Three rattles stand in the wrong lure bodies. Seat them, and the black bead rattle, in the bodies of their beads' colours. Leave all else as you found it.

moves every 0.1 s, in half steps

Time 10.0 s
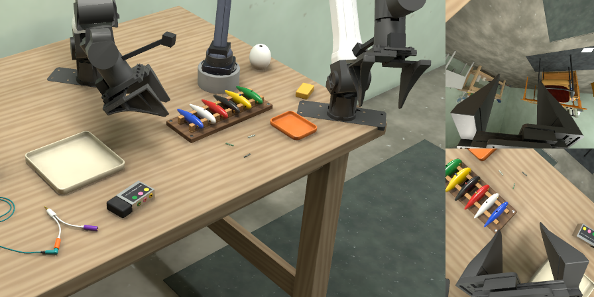C535 R484700573556582488504483402075 L586683549499579439600506506075

R500500500500500500460
R500494500500500500460
R500484500498500500460
R502476502496496502472
R508470502492488504500
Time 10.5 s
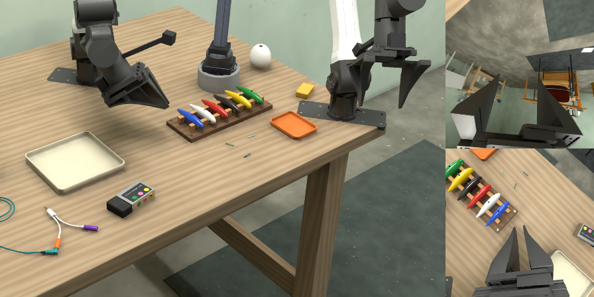C535 R484699573556582489505483402015 L586683549499579439600506506075

R516476508486476508500
R524488516482462514500
R530498525480448518500
R535500531476436522500
R541500539472426523500
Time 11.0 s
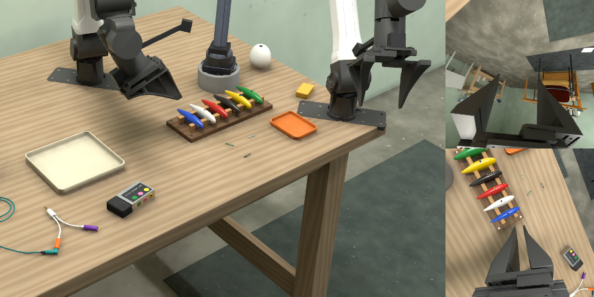C535 R491697579549587495544471415015 L586683549499579439600506506075

R547500543467416525500
R551500547463408525500
R555500549464402523500
R557498555464398523500
R557500557464398523500
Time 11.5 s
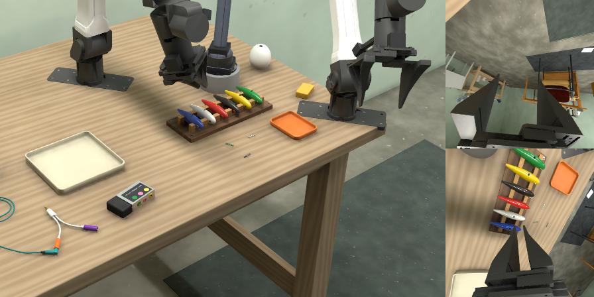C535 R503696591533594500593467482015 L586683549499579439600506506075

R555500557466398523500
R553500557468398523500
R551500555470402521500
R547500553472410517500
R543502547476422516500
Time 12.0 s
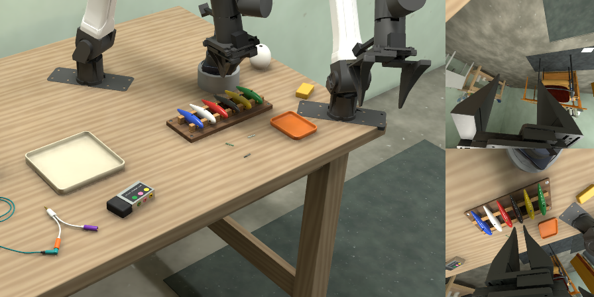C535 R515696604520598495580487559015 L586683549499579439600506506075

R537502541480434514500
R531502531484448512500
R520502520488464508500
R512502514494476506500
R506502506
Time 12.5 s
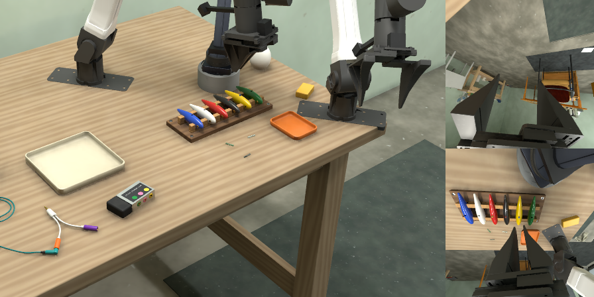C535 R520696609516598491556498583015 L586683549499579439600506506075

hold
hold
R502504498
R504512496502504504500
R504526494508508508500
R508540490512512512500
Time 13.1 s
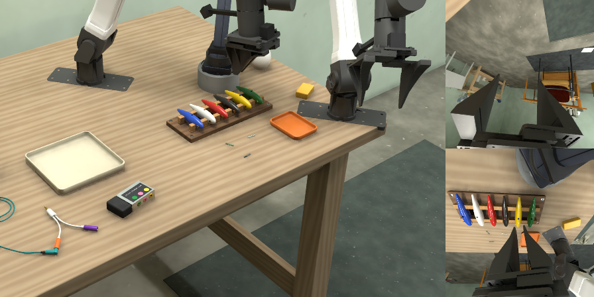C535 R521698609514599493558498582015 L586683549499579439600506506075

R508548484514514514500
R514548482512514510500
R516544486508510506500
R510536492506506504500
R504530496504504504500
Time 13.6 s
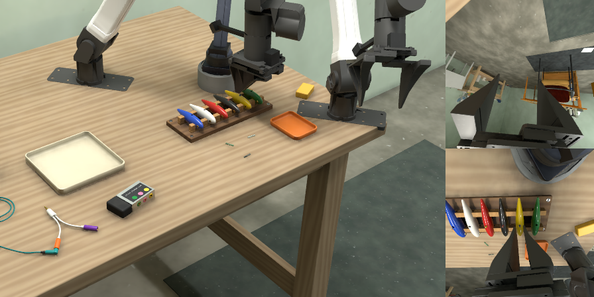C535 R523708607505600500564497577015 L586683549499579439600506506075

R502522498
R502520498
hold
hold
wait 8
R498514500
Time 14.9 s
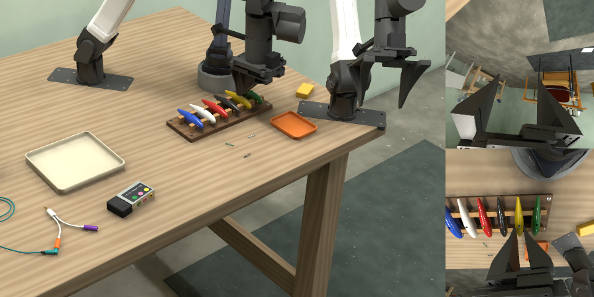C535 R523709606506600499564497577015 L586683549499579439600506506075

hold
hold
hold
R498512500502502504493
R498514500
R498514500
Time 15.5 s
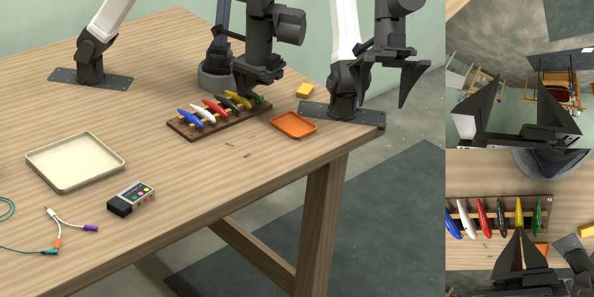C535 R523710606505600500564497577005 L586683549499579439600506506075

hold
hold
R498510500502502502500
hold
hold
R498510500502502502495
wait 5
R498502500
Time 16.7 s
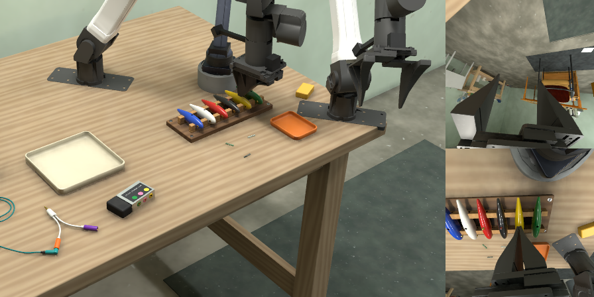C535 R523710606505600500564497577002 L586683549499579439600506506075

R500486498500502500500
R500470498500502498500
R500460498
R500456498
R500458498
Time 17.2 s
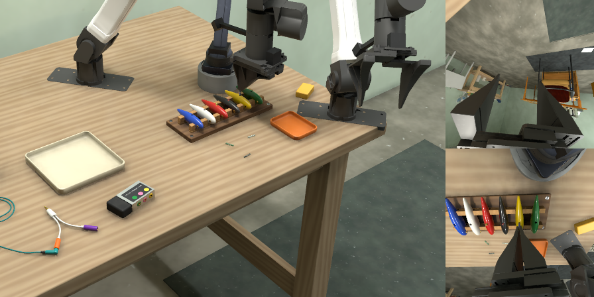C535 R523706606504600500564497576002 L586683549499579439600506506075

R500466498
hold
R502480498
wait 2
R502482498
R498482496
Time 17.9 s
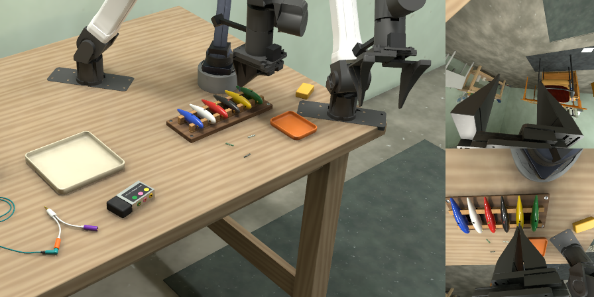C535 R523704606504600500564497576002 L586683549499579439600506506075

R488488488500500496500
R474494479500500498500
R453496465
R437496451500500498500
R427496439498498496500
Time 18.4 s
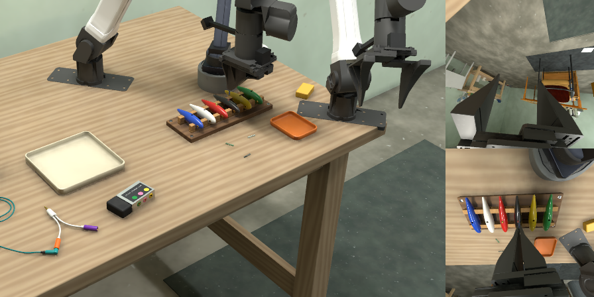C535 R515704600504600500565497576002 L586683549499579439600506506075

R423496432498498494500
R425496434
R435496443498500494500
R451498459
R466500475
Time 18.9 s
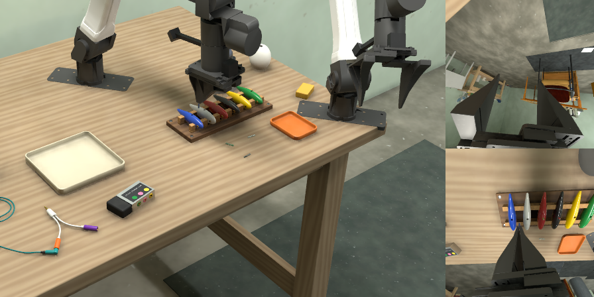C535 R499704586506600499564497577002 L586683549499579439600506506075

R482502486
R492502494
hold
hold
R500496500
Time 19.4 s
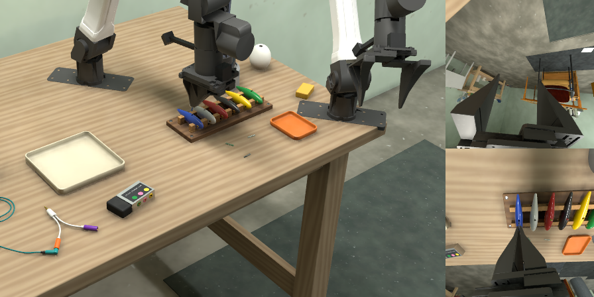C535 R497705584506600499564497576002 L586683549499579439600506506075

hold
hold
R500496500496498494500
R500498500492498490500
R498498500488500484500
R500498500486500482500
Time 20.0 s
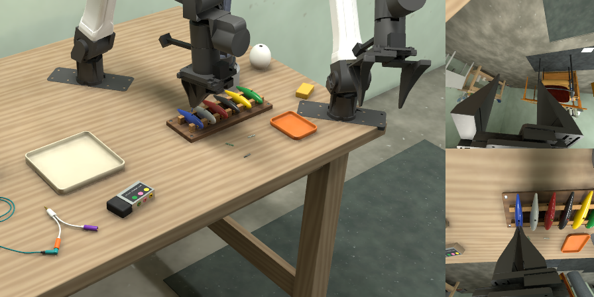C535 R497706584512599494564497577002 L586683549499579439600506506075

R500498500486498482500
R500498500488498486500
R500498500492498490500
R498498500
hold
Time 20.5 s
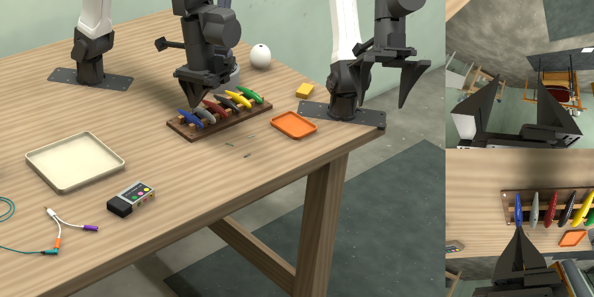C535 R497706584519597488563497577002 L586683549499579439600506506075

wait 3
R498500500
R498502500
R498508500500500500500
R498512500502500502500
R498514500
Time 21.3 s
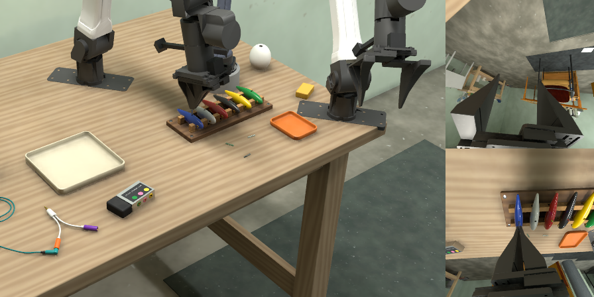C535 R497707584519598489563497577002 L586683549499579439600506506075

R498516500
R498518500
R496520500
R496524500
R498524500
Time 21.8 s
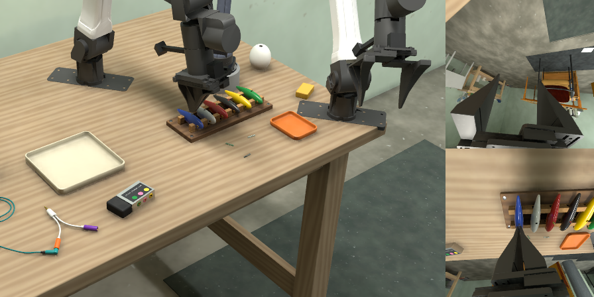C535 R497709584519598488563497577002 L586683549499579439600506506075

R498524500
R498520500
R498516500
hold
hold
R500500500500500500500
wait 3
R500502500500500500512
